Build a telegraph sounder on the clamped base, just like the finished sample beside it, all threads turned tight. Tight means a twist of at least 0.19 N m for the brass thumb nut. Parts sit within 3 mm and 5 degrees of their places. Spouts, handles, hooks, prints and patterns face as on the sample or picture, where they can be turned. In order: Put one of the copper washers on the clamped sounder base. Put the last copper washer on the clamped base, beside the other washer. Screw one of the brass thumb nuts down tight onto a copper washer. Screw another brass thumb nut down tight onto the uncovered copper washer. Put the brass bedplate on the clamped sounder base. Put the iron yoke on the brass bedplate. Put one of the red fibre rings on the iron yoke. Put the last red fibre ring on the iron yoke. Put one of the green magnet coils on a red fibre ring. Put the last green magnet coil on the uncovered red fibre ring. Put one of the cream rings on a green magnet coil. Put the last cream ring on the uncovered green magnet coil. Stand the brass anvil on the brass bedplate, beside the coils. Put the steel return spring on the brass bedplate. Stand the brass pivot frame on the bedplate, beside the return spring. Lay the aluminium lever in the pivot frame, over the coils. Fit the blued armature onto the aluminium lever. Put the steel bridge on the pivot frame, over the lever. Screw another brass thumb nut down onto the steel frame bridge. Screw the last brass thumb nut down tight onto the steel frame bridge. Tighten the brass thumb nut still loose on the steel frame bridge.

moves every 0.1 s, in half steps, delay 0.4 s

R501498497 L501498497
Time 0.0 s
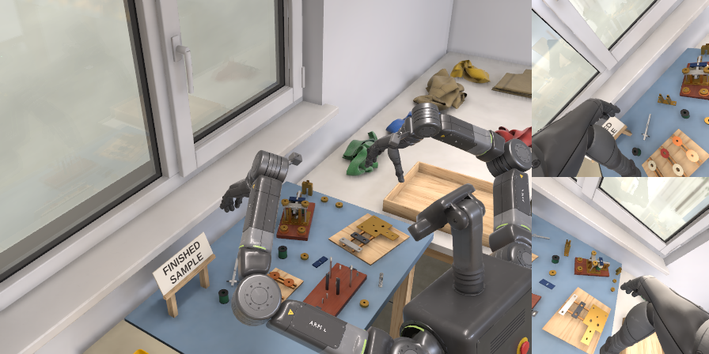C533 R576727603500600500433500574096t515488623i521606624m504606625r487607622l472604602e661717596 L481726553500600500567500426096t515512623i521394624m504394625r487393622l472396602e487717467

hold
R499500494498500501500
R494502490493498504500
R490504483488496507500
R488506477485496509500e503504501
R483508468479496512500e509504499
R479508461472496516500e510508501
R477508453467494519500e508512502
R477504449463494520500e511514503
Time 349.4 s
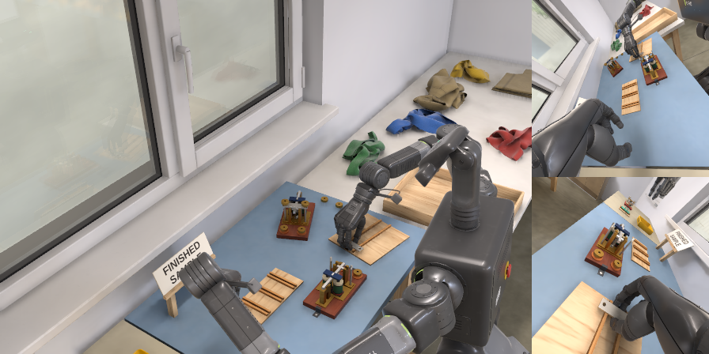C533 R554787595498600498425497433015t515528625i524559625m507559625r490540560l479540554e638734653 L471745489500600501475501403017t515476624i515431626m507457574r490460566l479460559e511740427

R500470500
R500456496498498501500
R495448473498496501500i499493497r499501499l500501499
R487444450500492500500
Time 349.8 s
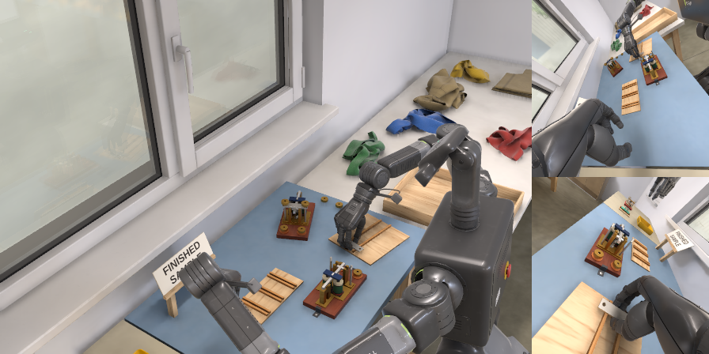C533 R554786595498600498425497433015t515529625i524559625m507559625r490541557l479540552e638733653 L471745489500600501475501403017t515476624i515431626m507457574r490460566l479460559e511740427

R479448429500488500500
R474454413500486500500e407468492
R473460407500486500500e401464487
R473458404500486500500
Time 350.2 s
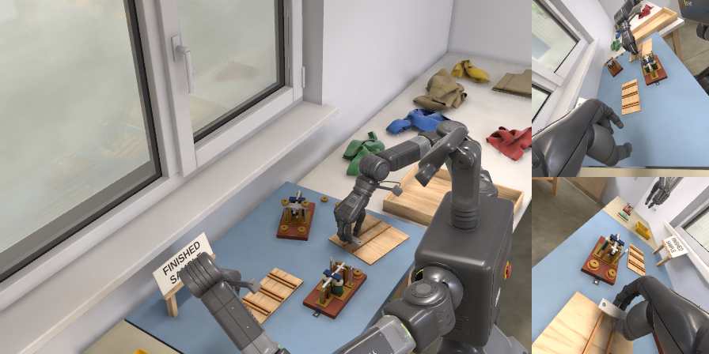C533 R553776590498600497428497431015t514529625i524559625m507559625r490542556l478542551e634730653 L471744489500600501475501403017t515476624i515431626m507457574r490460566l479460559e511740427

R474460409500486500500
R476464412498486501500
R481480430498488501500
R488496449498492501500
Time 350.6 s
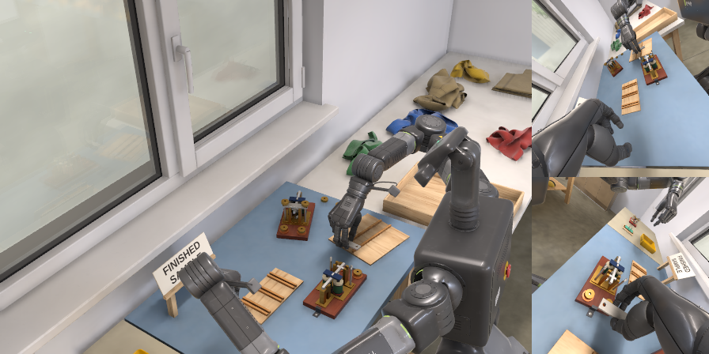C533 R546766568498600498436497423015t514529625i524559625m507559625r490542556l478542551e613723650 L471745488500600501475501403017t515476624i515431626m507457574r490460566l479460559e511740427

R494508474498496501500e472494484
R499514491e490500494
R503510501
hold
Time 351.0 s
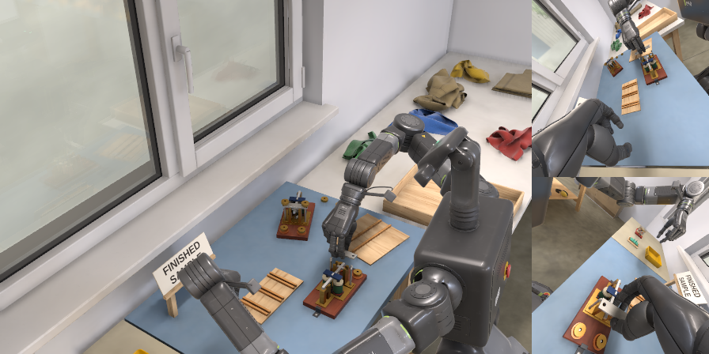C533 R542764554499600497442497419015t514529625i524559625m507559625r490542556l478542551e597719643 L471745488500600501475501403017t515476624i515431626m507457574r490460566l479460559e511740427

hold
hold
hold
hold
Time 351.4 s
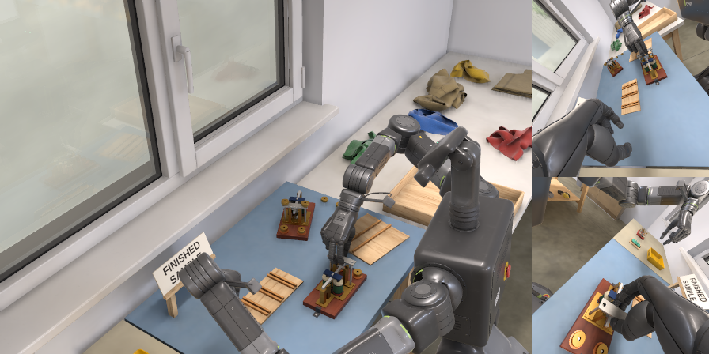C533 R541766554499600497442496418015t514529625i524559625m507559625r490542556l478542551e596720643 L471745488500600501475501403017t515476624i515431626m507457574r490460566l479460559e511740427

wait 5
R502500499503500501500
R502502499504502500500
R501506497
R502510499502502499500
R502512499
R503512501
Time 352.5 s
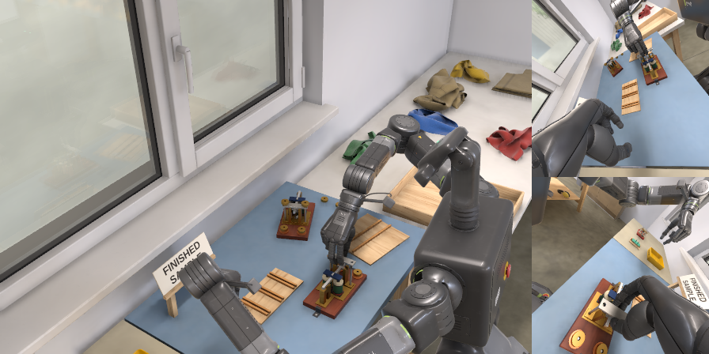C533 R541766554499600498442498419015t514529625i524559625m507559625r490542556l478542551e595719642 L471745488500600501475501403017t515476624i515431626m507457574r490460566l479460559e511740427

R503512501
R503510501
R503506501
hold
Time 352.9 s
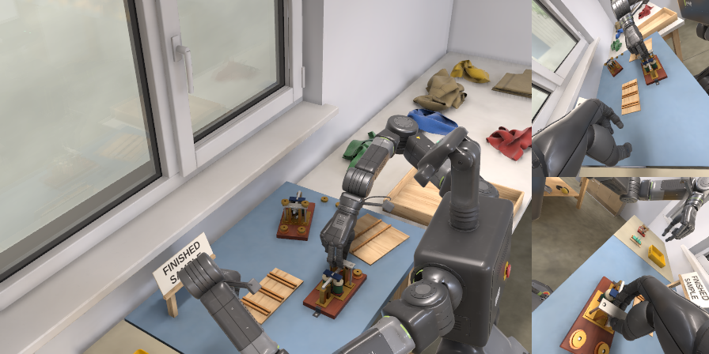C533 R541769554499600499441499419015t514529625i524559625m507559625r490542556l478542551e594720642 L471745488500600501475501403017t515476624i515431626m507457574r490460566l479460559e511740427

hold
hold
Rt501508498i499496499m500496499
Rt501500500i500499500m500499500
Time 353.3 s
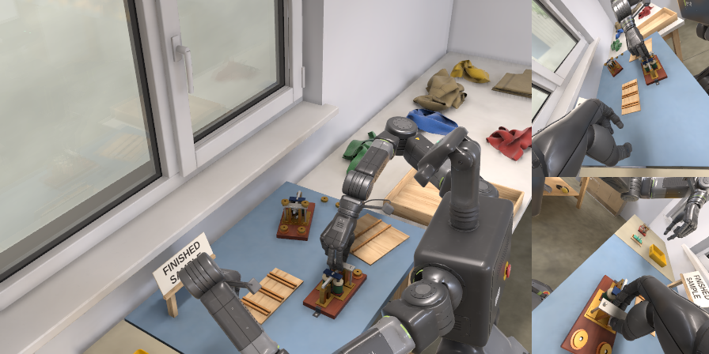C533 R541771554499600499441499419015t514529625i524559625m507559625r490542556l478542551e594721642 L471745488500600501475501403017t515476624i515431626m507457574r490460566l479460559e511740427

Rt500499500i500501500m500501500
Rt500499500i500502500m500502500
Rt500498500i500502500m500502500
Rt500497500i500503500m500503500
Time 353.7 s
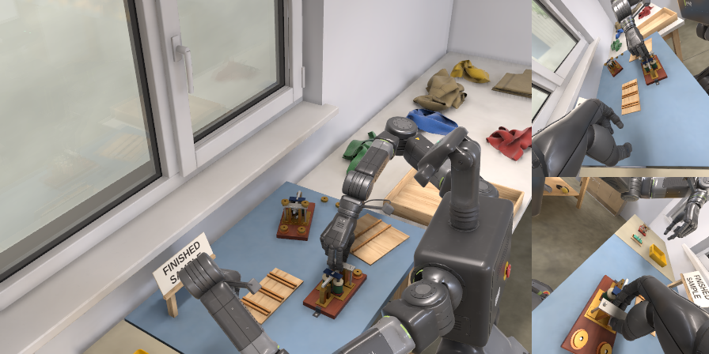C533 R541771554499600499441499419017t514528625i524560625m507560625r490542556l478542551e594721642 L471745488500600501475501403017t515476624i515431626m507457574r490460566l479460559e511740427

Rt500494500i500507500m500507500r500500503l501498502
Rr500499503l501497503
Rt501497499r500498507l500498505
Rt501500500
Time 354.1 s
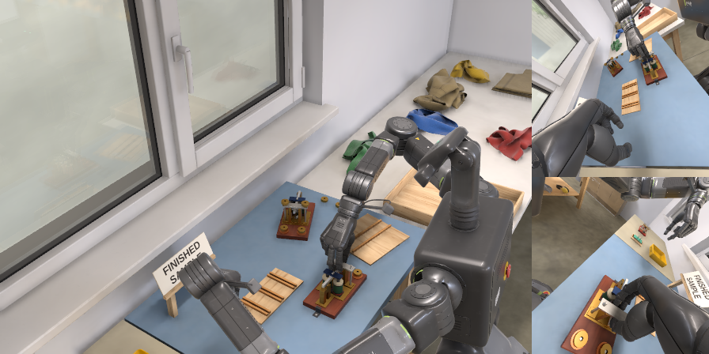C533 R541771554499600499441499419021t514526625i524562625m507563625r490542556l478542551e594721642 L471745488500600501475501403017t515476624i515431626m507457574r490460566l479460559e511740427

Rt500502500r500500504l501500502
Rt500503500r500500502l501500502
Rr500500502
Rr500500502l500500502
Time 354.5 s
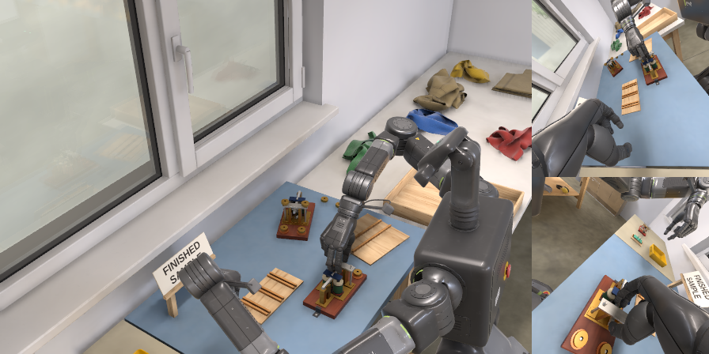C533 R541771554499600499441499419032t515522624i524568625m507569625r490540562l478539556e594721642 L471745488500600501475501403017t515476624i515431626m507457574r490460566l479460559e511740427

hold
R503494501t500499500i500502500m499502500r500500501l500500501
R503486501
R504472502i500502500
R504458507t500499500
R505460527500498500500
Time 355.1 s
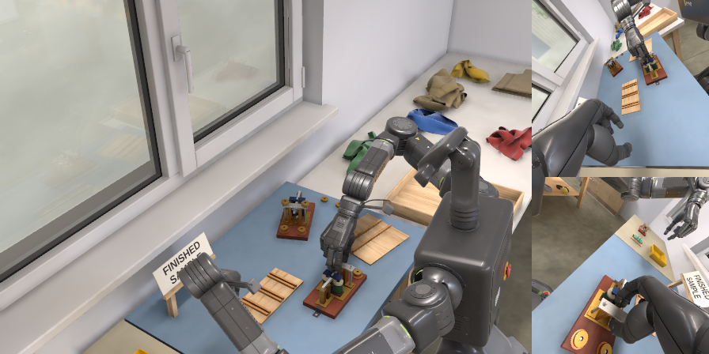C533 R541771554499600499441499419030t515524624i524568625m507569625r490540566l478539559e594721642 L471745488500600501475501403017t515476624i515431626m507457574r490460566l479460559e511740427

R508478560500496500500
R513498588500494500500e571518533
R514512601500494500500
R514520606500494500500
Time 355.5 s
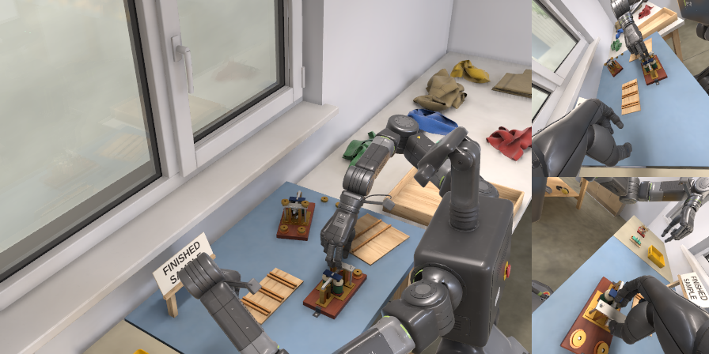C533 R541764555499600499441499419033t515523624i524571625m506571625r490540566l478539559e597718643 L471745488500600501475501403017t515476624i515431626m507457574r490460566l479460559e511740427

R514524606502492499500
R511522605502492499500
R511522605500492500500
R512522607500494500500e555516507
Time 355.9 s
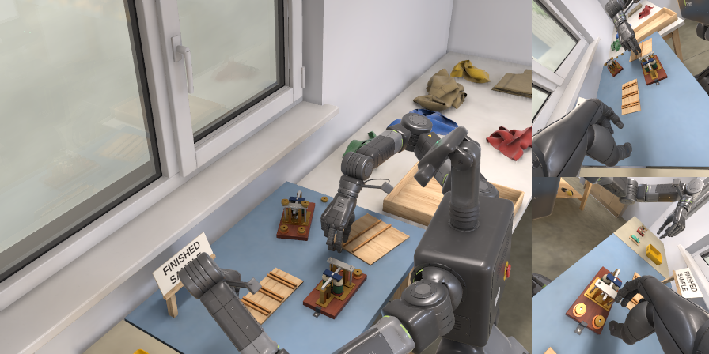C533 R543765573499600499444499417033t515523624i524571625m506571625r490540566l478539559e613724650 L471745489500600501475501403017t515476624i515431626m507457574r490460566l479460559e511740427

R514522606502494499500e547510505
R514522606502492499500e539510503
R513522604502492499500
R510520603503492501500
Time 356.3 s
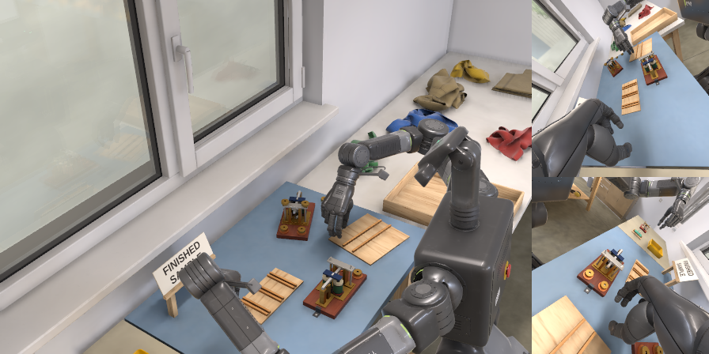C533 R545770595499600499449499414033t515523624i524571625m506571625r490540566l478539559e626730652 L471745488500600501475501403017t515476624i515431626m507457574r490460566l479460559e511740427

R513522604502494499500
R513522604500494500500
R512520602500494500500
R512518591502494499500e493502500
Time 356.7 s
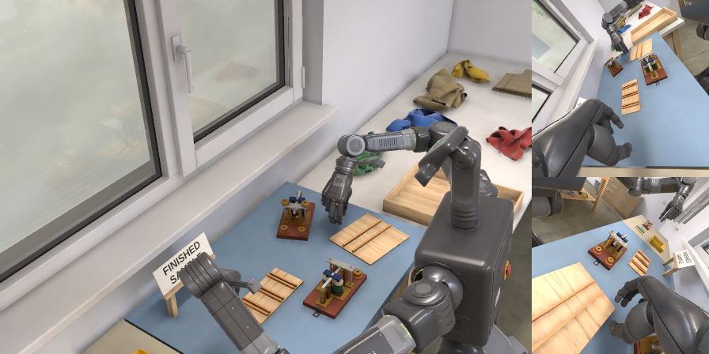C533 R548775620500600500454499411033t515523624i524571625m506571625r490540566l478539559e632732653 L471745489500600501475501403017t515476624i515431626m507457574r490460566l479460559e511740427

R510514576503494501500e487498501
R507510554
R504506535502498499500
R504502519502498499500
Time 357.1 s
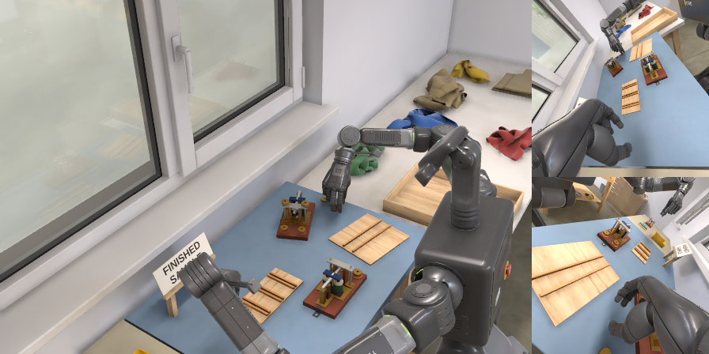C533 R550780639500600499457499410033t515523624i524571625m506571625r490540566l478539559e633734653 L471745489500600501475501403017t515476624i515431626m507457574r490460566l479460559e511740427

hold
hold
hold
hold
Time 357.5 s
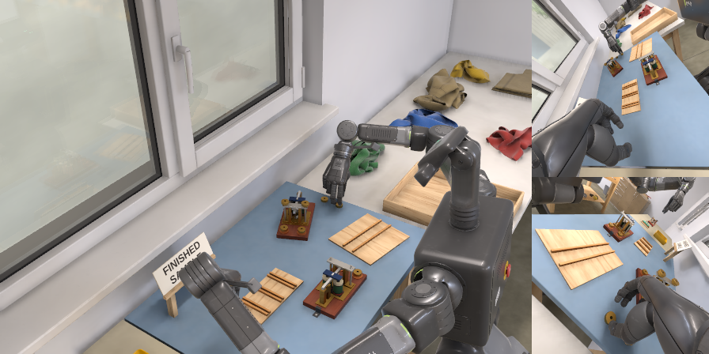C533 R551782650500600500459500409033t515523624i524571625m506571625r490540566l478539559e631735653 L471745489500600501475501403017t515476624i515431626m507457574r490460566l479460559e511740427

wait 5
R500498500
hold
hold
hold
R501506497
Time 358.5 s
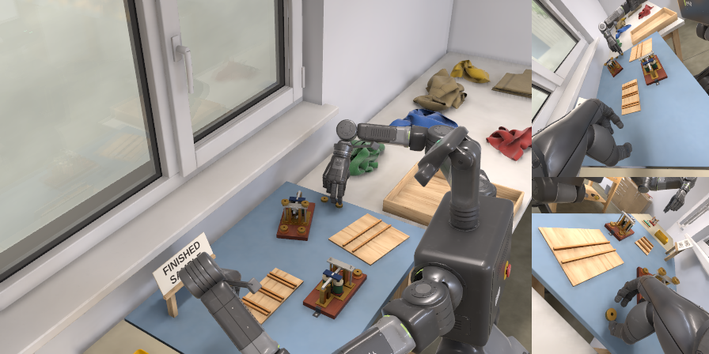C533 R551782650500600500460500408033t515523624i524571625m506571625r490540566l478539559e631735653 L471745489500600501475501403017t515476624i515431626m507457574r490460566l479460559e511740427

R501514497
R499524498
R500528500
R502526499
R502516499
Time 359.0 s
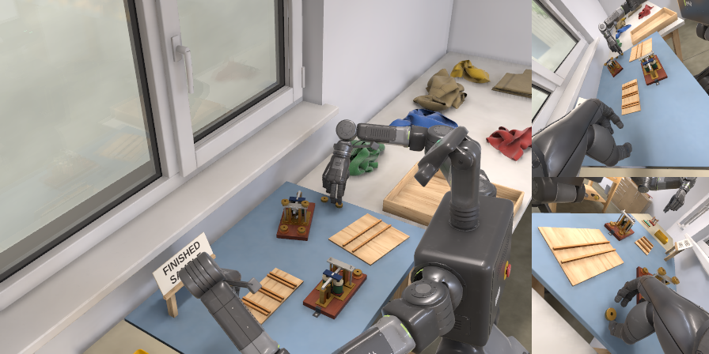C533 R551783650500600500460500408033t515523624i524571625m506571625r490540566l478539559e631735653 L471745489500600501475501403017t515476624i515431626m507457574r490460566l479460559e511740427

R502508499
hold
hold
Rt500503500i500497500m500497500
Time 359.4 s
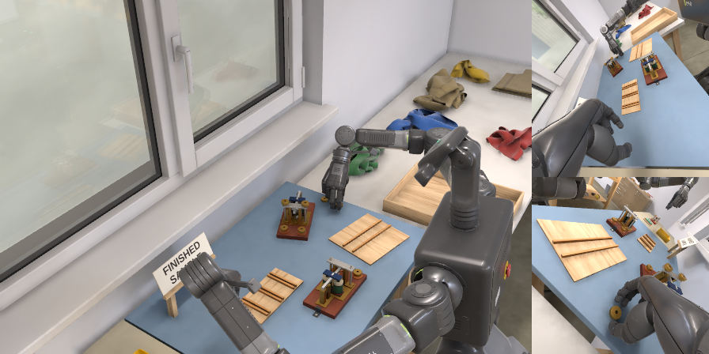C533 R550789650500600500460500408033t515523624i524571625m506571625r490540566l478539559e630737653 L471745489500600501475501403017t515476624i515431626m507457574r490460566l479460559e511740427

Rt500505500i500495500m500495500
hold
Rt500505500i500495500m500495500
Rt500505500i500495500m500495500
Rt500506500i500495500m500495500
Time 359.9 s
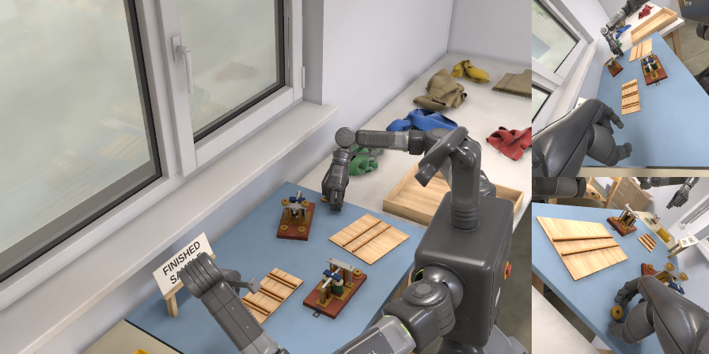C533 R550789650500600500460500408031t515523624i524570625m506569625r490540566l478539559e630737653 L471745489500600501475501403017t515476624i515431626m507457574r490460566l479460559e511740427

Rt500507500i500495500m500495500
Rt500502499i500499500m500495500
Rt500507498i499497499m500498499
Rt501516496i498494498m500496498r500500498l501501499
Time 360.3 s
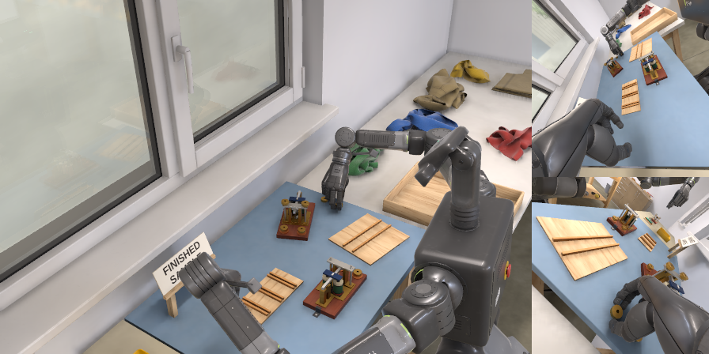C533 R550789650500600501460500408022t515526625i524563626m506562625r490540566l478539559e630737653 L471745489500600501475501403017t515476624i515431626m507457574r490460566l479460559e511740427

Rt502524493i498490497m500493496r500500497l501501497
Rt502525492i498489496m500491495r500500497
Ri498488496r500500497l501500498
Rr500500497l500500498
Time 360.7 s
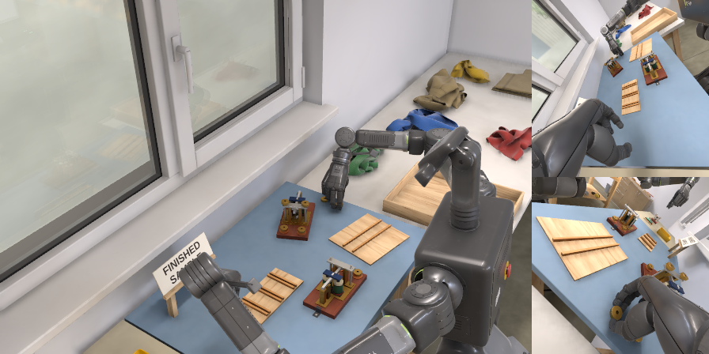C533 R550789650500600501460500408019t515527625i524561626m506560626r490540566l478539559e630737653 L471745489500600501475501403017t515476624i515431626m507457574r490460566l479460559e511740427

Rl500500498
Rm499492497r500500497l500500498
hold
R504500500r500501497l500501498
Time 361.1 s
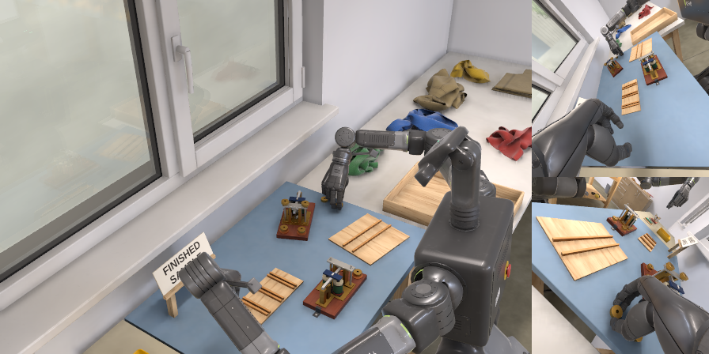C533 R550789650500600500460500408016t515529625i524561626m506559624r490540562l479540556e630737653 L471745489500600501475501403017t515476624i515431626m507457574r490460566l479460559e511740427

R503494501
R502484499
R501466497t503519494i499488496m500493497r500501499l500501499
R502454492500496500500t502516496i499490497m500494498r500501499
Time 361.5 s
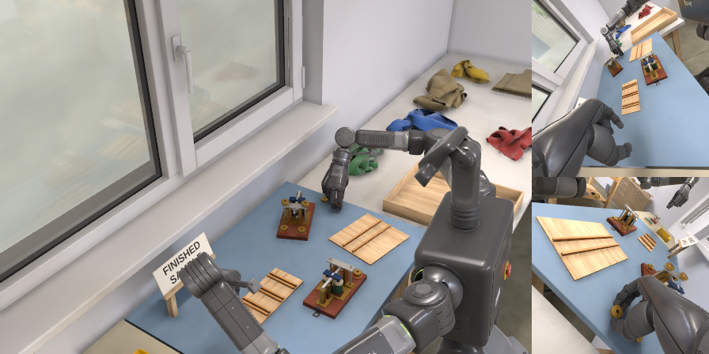C533 R550789650500600500460500408016t515529624i524562626m505559625r490541559l478540553e630737653 L471745489500600501475501403017t515476624i515431626m507457574r490460566l479460559e511740427

R499450470500488500500l500501499
R491454445500476500500r499501499e478480499
R488464426500468500500
R486474418500464500500
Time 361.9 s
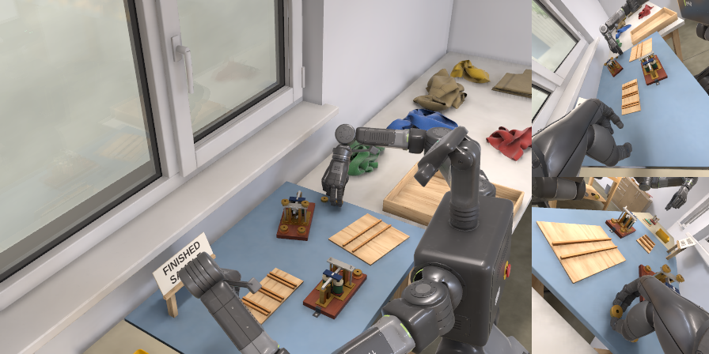C533 R550782649500600500462500408016t514529625i525562626m505559625r490542557l478542551e630736653 L471744489500600501475501403017t515476624i515431626m507457574r490460566l479460559e511740427

R488480417499462498500
R487478415500462500500
R487478415500462500500e451490492
R488480414500464500500e447488489
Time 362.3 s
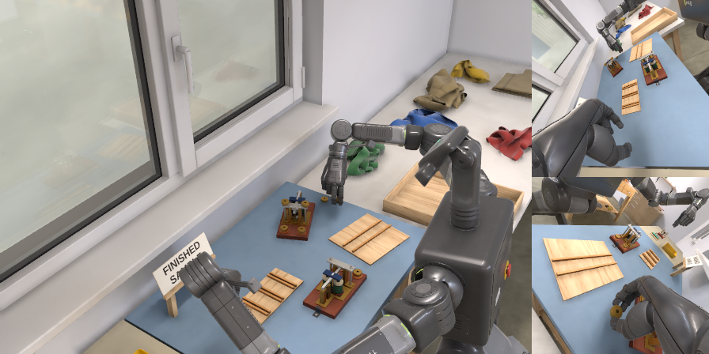C533 R548776636500600500480500402016t514529625i525562626m505559625r489543556l478542551e625733652 L471745489500600501475501403017t515476624i515431626m507457574r490460566l479460559e511740427

R489480416497464499500e443492487
R488478417498462501500t503516495m500494497e439492483
R488480417500462500500e434492479
R488478417500464500500e431490474
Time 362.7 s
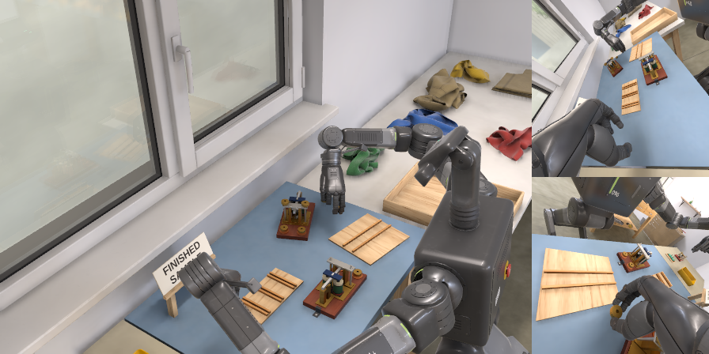C533 R545772618500600501508501400016t514529625i525562626m505559625r489543556l478542551e615731651 L471745489500600501475501403017t515476624i515431626m507457574r490460566l479460559e511740427

R488480417497464499500e428492468
R488480417498462501500e427490464
R488482417500462500500e427490460
R488480417500464500500e429488454
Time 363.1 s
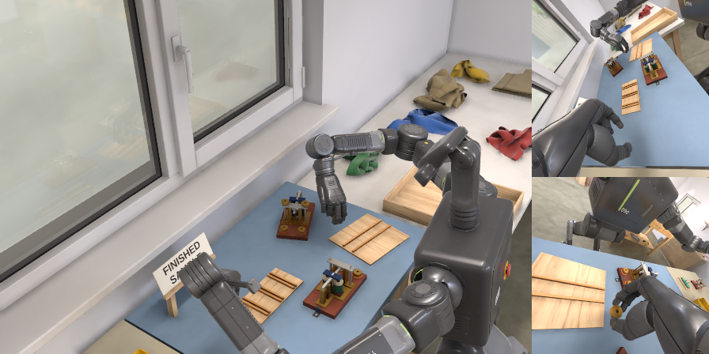C533 R542768600500600501535500406016t515529625i525562626m505559625r489543556l478542551e601729646 L471745488500600501475501403017t515476624i515431626m507457574r490460566l479460559e511740427

R488478417498464501500e431490450
R489478418498464501500i497489496e429486442
R490480420500464500500e434488439
R489482423500464500500i498489496e435488434
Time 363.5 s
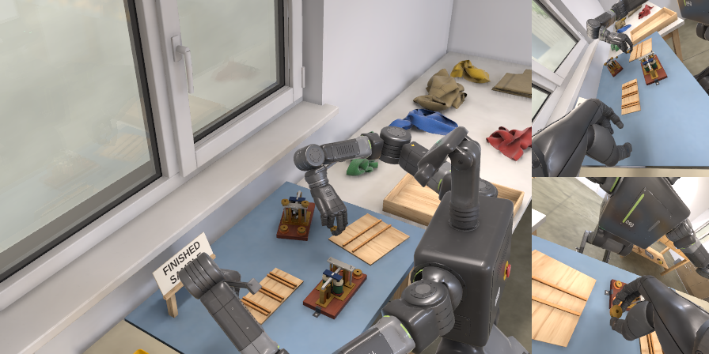C533 R539764582500600500559500419016t515529625i525562626m505559625r489543556l478542551e586727638 L471745488500600501475501403017t515476624i515431626m507457574r490460566l479460559e511740427

R492494435500470500500e449494442
R495508452500478500500
R499516475
R500518493498496501500
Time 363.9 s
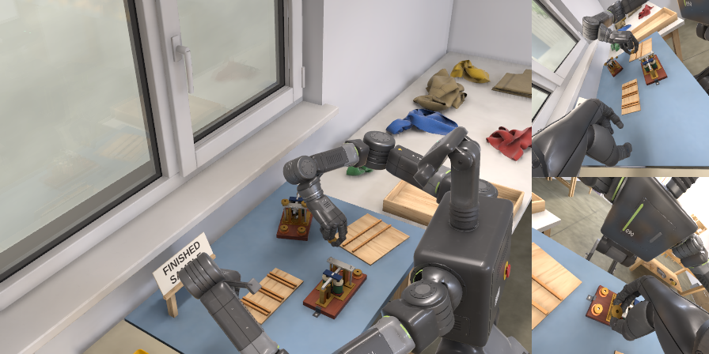C533 R536760563500600500580500440016t515529625i524562626m505559625r489543556l478542551e572724625 L471745488500600501475501403017t515476624i515431626m507457574r490460566l479460559e511740427

R503510501
hold
R503498501
hold
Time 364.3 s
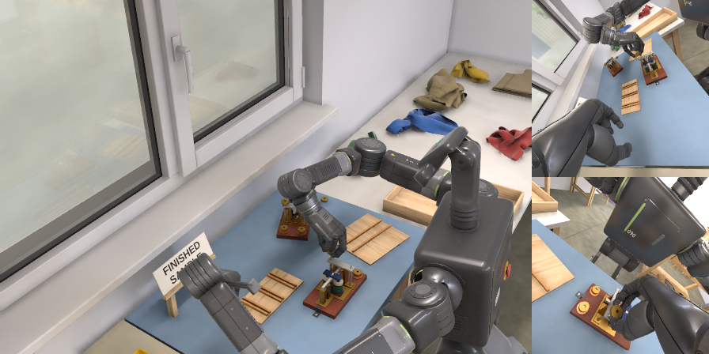C533 R535763558500600500584500446016t515529625i524562626m505559625r489543556l478542551e567726619 L471745488500600501475501403017t515476624i515431626m507457574r490460566l479460559e511740427

hold
hold
hold
hold
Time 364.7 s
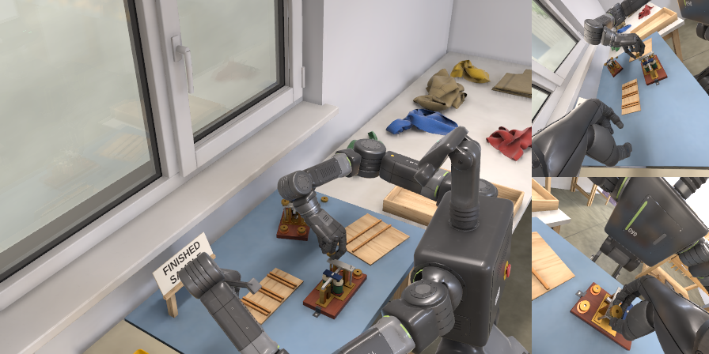C533 R535764558500600500584500446016t515529625i524562626m505559625r489543556l478542551e567726620 L471745488500600501475501403017t515476624i515431626m507457574r490460566l479460559e511740427

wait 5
R504498502
hold
R504498502
hold
hold
R504502500
R503506498
R503508498m501496498
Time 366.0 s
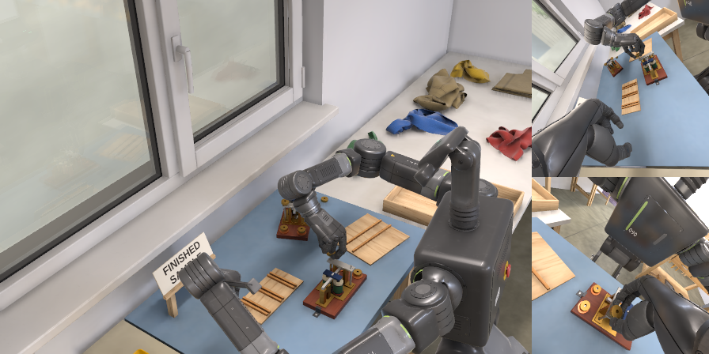C533 R535764559500600500584500446016t515529625i524562626m505559625r489543556l478542551e568726620 L471745488500600501475501403017t515476624i515431626m507457574r490460566l479460559e511740427

R503508501
R503508501
R503508501
hold
Rt503518495i498489496m499494498
